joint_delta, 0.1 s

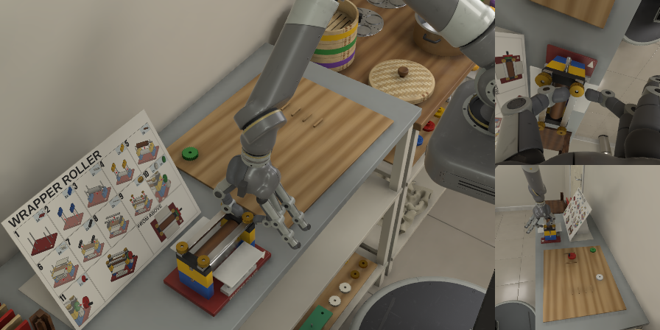R joints -3 48 42 111 -64 40 -115, 476 335 140, 6 11 -99, -100 -7 -7, 25, tips 0 -25 158, 30 123 159, 0 23 160, -30 123 159. Torso joints 911. Base. Camera -48 1265 1397, 34 -61 -71, -88 -47 -2

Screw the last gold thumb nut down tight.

R500498499502501498505499t500502500i500502498m500499500r500502498 B500500500
